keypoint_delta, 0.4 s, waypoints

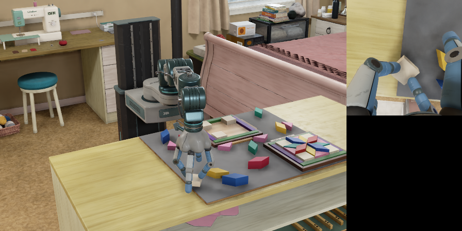R 46 765 1346, 0 100 0, 98 0 -21, 27, tips 0 -23 158, 101 0 154, 0 23 158, -101 0 154. Base. Camera 825, -1 38 92, 100 3 0

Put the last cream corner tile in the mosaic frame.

R518470532516501497486501504t500505498i505500497m500492497r493500496 B501500500
